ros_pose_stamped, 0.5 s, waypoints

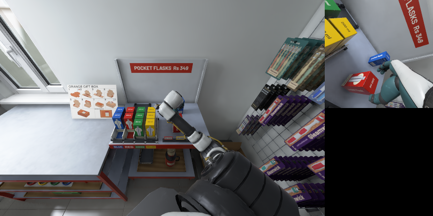R 397 -483 177, -21 -27 -94, 78 -63 0, 69, tips 15 5 125, 24 89 125, 7 89 126, -10 41 66, -21 39 59. Base. Head -40 40. Camera 58 -60 674, 58 -49 -65, -64 -77 0
pose: {position: {x: 0.3968, y: -0.4827, z: 0.1767}, orientation: {x: 0.888, y: 0.425, z: -0.157, w: 0.076}}
gripper: {position: 0.0691}
thumb: {thumb_x: 0.0152, thumb_y: 0.0050, thumb_z: 0.1247}
index: {index_x: 0.0238, index_y: 0.0890, index_z: 0.1255}
middle: {middle_x: 0.0066, middle_y: 0.0891, middle_z: 0.1256}
ring: {ring_x: -0.0097, ring_y: 0.0407, ring_z: 0.0658}
little: {little_x: -0.0214, little_y: 0.0390, little_z: 0.0593}
base: {forward: 0.0000, left: 0.0000, turn_left: 0.000}
head: {pan: -0.697, tilt: 0.701}

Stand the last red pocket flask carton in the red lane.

pose: {position: {x: 0.3967, y: -0.4823, z: 0.1509}, orientation: {x: 0.888, y: 0.425, z: -0.157, w: 0.076}}
gripper: {position: 0.0597}
thumb: {thumb_x: 0.0152, thumb_y: 0.0090, thumb_z: 0.1247}
index: {index_x: 0.0238, index_y: 0.0840, index_z: 0.1255}
middle: {middle_x: 0.0066, middle_y: 0.0841, middle_z: 0.1257}
ring: {ring_x: -0.0097, ring_y: 0.0407, ring_z: 0.0659}
little: {little_x: -0.0210, little_y: 0.0390, little_z: 0.0592}
base: {forward: 0.0001, left: 0.0000, turn_left: 0.000}
head: {pan: -0.695, tilt: 0.701}
